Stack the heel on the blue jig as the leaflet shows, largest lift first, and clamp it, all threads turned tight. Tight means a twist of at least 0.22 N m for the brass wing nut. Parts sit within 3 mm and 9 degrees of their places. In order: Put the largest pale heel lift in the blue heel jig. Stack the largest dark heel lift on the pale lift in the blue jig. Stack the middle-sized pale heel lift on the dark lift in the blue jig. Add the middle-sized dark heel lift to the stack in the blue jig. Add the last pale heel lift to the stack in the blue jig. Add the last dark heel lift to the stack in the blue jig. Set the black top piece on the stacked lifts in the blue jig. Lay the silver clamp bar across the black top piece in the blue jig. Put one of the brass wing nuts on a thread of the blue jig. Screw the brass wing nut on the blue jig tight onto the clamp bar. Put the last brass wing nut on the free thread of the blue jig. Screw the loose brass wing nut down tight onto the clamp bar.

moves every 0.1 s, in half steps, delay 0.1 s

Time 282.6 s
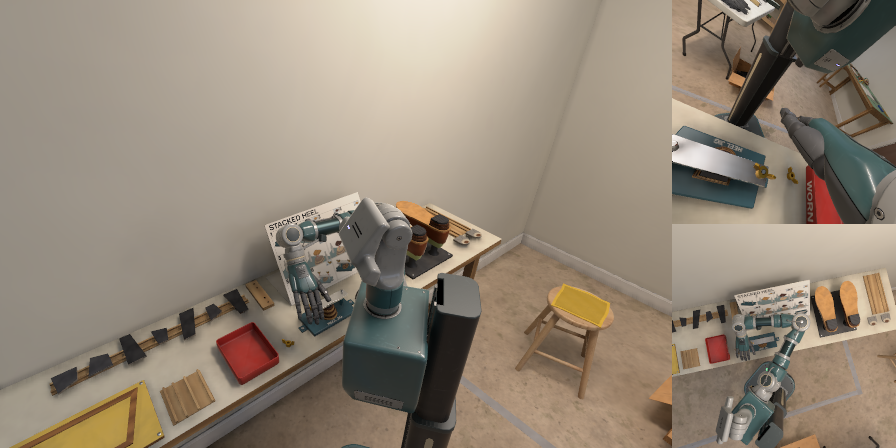C532 R478705461500600499544499410009t556595582i520619618m504620623r483624613l459614593e535662517

Rt471461494i500462498m502464456r505450447l515444462
Rt480476493i500491498l510479463
Rt491490497i500498499m501498493r500499488l503498483
Rt494497496m500500495r500500497l501500493
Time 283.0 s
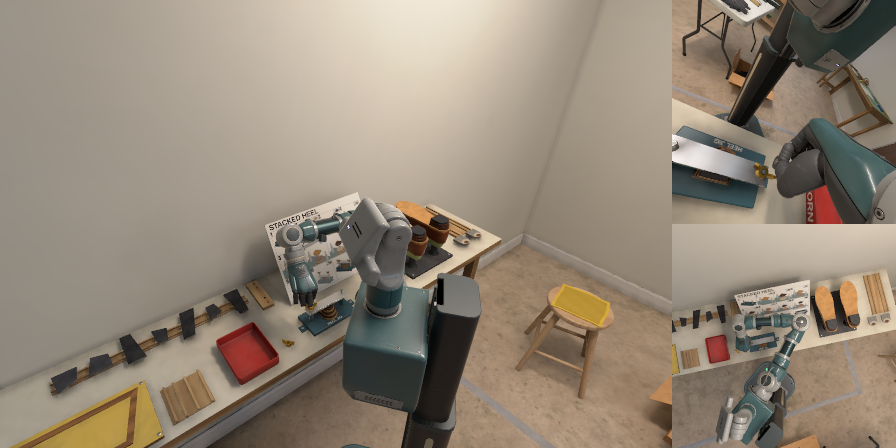C532 R478705461500600499544499410000t528548585i517550625m506544579r490540570l477538567e535662517

R502506496t497499498
R506520496t499499498
R505528494t499500498
R498528495i500502501
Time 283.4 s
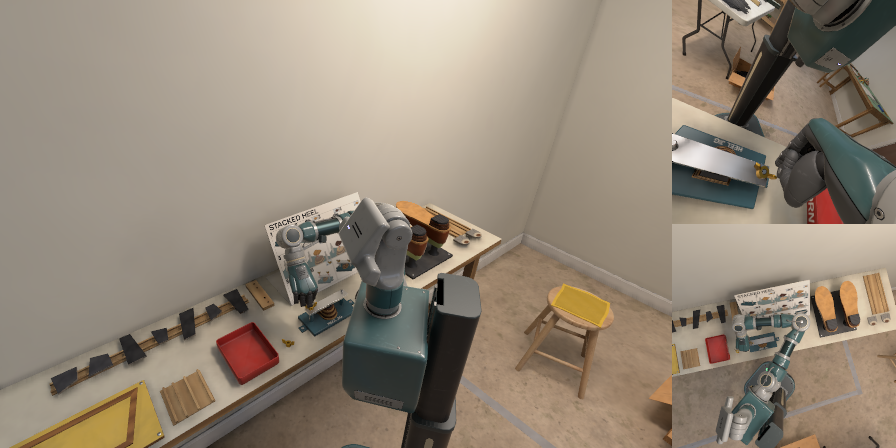C532 R478707461501600499544499410000t522543582i517546624m506544574r490540567l478538560e536662517

R487520498502498501500i500502501
R476510504502496501500e479504501
R474502517500496500500e482500500
R482500533500494500500e497498501
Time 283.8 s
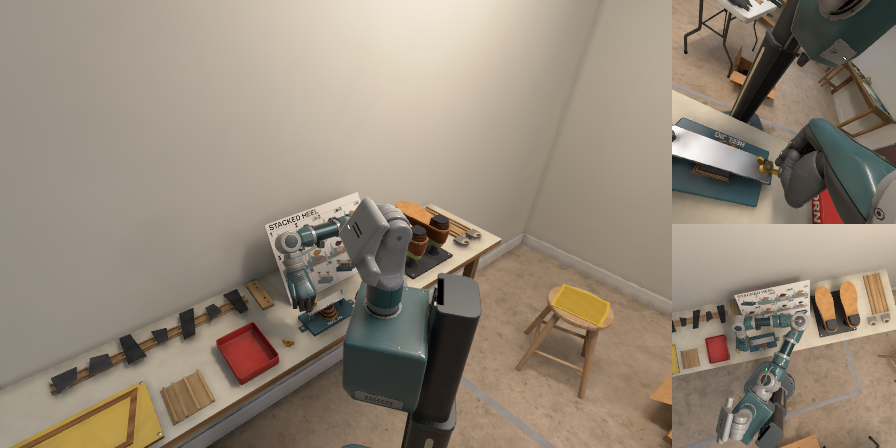C532 R476711461500600500545500411000t521544581i518548625m506544574r490540567l478538560e533663517

R500500542500494500500e517494501
R519500540502494501500
R536500526500494500500i500496499
R549500508500494500500
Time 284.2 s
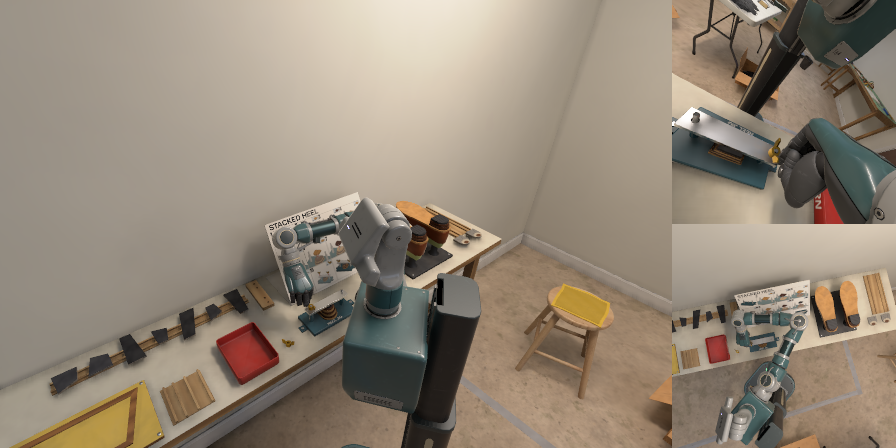C532 R475711468500600500548500412000t521544580i517550625m506544574r490540567l478538560e534662517

R547500485500494500500
R534498461500494500500
R513500451500494500500
R488500452500494500500
